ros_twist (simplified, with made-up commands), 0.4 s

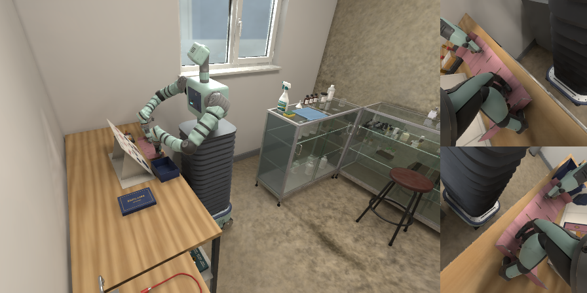R 342 -267 9, 0 -36 -93, -1 93 -36, 28, tips 13 10 91, 14 66 90, 5 36 62. L 339 -19 10, 0 36 -93, -1 93 36, 28, tips 13 -11 91, 13 -66 91, 5 -36 62. Base. Camera 698 1247 864, -48 -71 -51, -84 54 5

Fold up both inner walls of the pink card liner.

right_twist: {linear: {x: 0.001, y: 0.037, z: 0.046}, angular: {x: 0.36, y: -0.01, z: 0.00}}
right_gripper: {position: 0.028}
right_thumb: {thumb_x: 0.000, thumb_y: 0.002, thumb_z: -0.001}
right_index: {index_x: -0.001, index_y: 0.000, index_z: 0.001}
right_middle: {middle_x: 0.000, middle_y: 0.000, middle_z: 0.000}
left_twist: {linear: {x: 0.001, y: -0.038, z: 0.045}, angular: {x: -0.35, y: 0.00, z: 0.00}}
left_gripper: {position: 0.027}
left_thumb: {thumb_x: 0.000, thumb_y: 0.000, thumb_z: 0.000}
left_index: {index_x: 0.000, index_y: 0.000, index_z: 0.000}
left_middle: {middle_x: 0.000, middle_y: 0.000, middle_z: 0.000}
cmd_vel: {linear: {x: 0.000, y: 0.000}, angular: {z: 0.000}}
